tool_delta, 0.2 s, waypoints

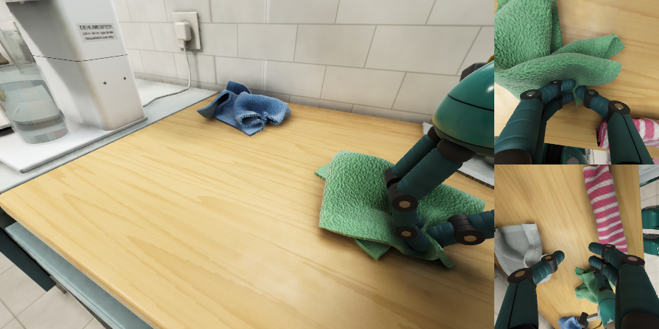R 327 36 65, 0 100 0, -71 0 -70, 36, tips 0 -27 145, 12 26 147, -12 26 147. L 169 160 122, -3 100 2, 93 4 -37, 0, tips 0 6 143, 12 -10 144, -12 -10 145. Base. Head 25 35. Camera 1060, 0 57 82, 100 0 0

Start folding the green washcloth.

R500500500500500500503t500498500i500502500m500502500 L500498501500500500500t500494498i500504499m500506497
